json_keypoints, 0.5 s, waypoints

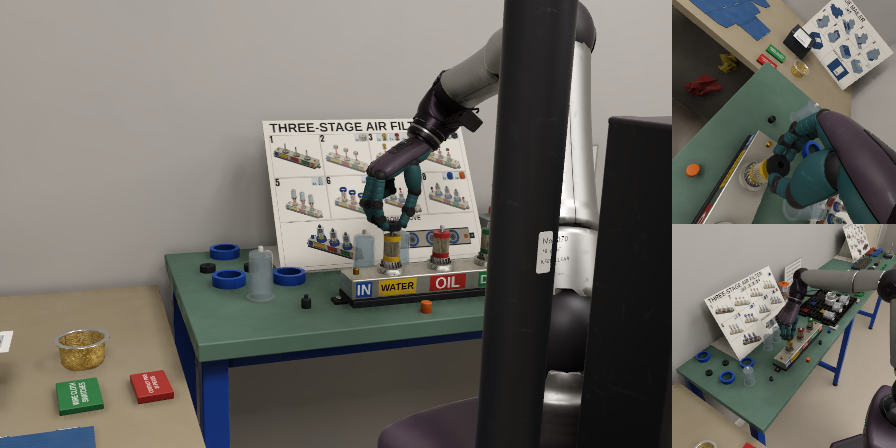R 533 -62 132, 0 0 -100, 7 100 0, 20, tips 16 30 124, 23 65 125, 6 65 125, -10 43 56, -22 42 51. Base. Camera -508 519 409, 88 -41 -23, -41 -91 2
{"arm": {"points": [533.2, -61.5, 252.1, 531.4, -81.6, 132.2, 534.3, -41.7, 132.1], "thumb": [15.7, 29.9, 123.7], "index": [23.4, 64.7, 125.1], "middle": [6.4, 65.0, 124.5], "ring": [-9.9, 42.8, 55.5], "little": [-21.8, 41.7, 50.8]}, "base": [0.0, 0.0, 0.000]}

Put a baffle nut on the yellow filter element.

{"arm": {"points": [533.2, -62.1, 244.4, 532.0, -74.6, 124.4, 533.8, -49.9, 124.4], "thumb": [18.2, 49.9, 116.7], "index": [21.5, 52.6, 121.2], "middle": [6.2, 55.8, 121.1], "ring": [-10.2, 42.3, 56.0], "little": [-21.3, 41.3, 51.7]}, "base": [0.1, -0.2, 0.000]}
